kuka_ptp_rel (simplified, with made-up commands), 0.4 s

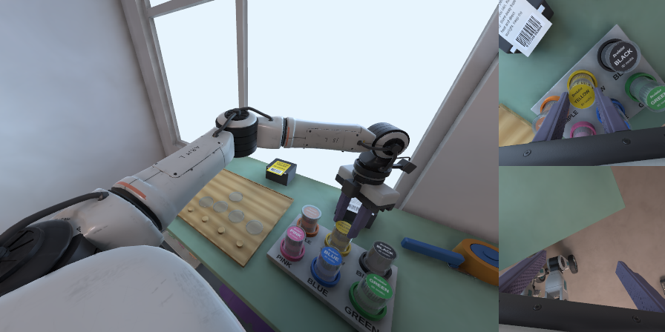R joints 151 78 -119 111 -67 114 -120, 330 -400 273, 0 0 -100, -42 -91 0, 128. L joints 99 21 -98 72 -80 88 21, 547 113 114, -1 0 -100, -50 -87 0, 46. Torso joints 311. Base. Camera 131 66 503, 58 63 -52, 73 -68 0

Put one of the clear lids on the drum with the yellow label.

R: PTP_REL {A1 0.02, A2 -0.02, A3 0.01, A4 0.04, A5 0.03, A6 0.01, A7 0.06}
L: PTP_REL {A1 0.36, A2 1.02, A3 0.18, A4 0.99, A5 0.05, A6 0.09, A7 -0.01}
L: GRIP(60.9)
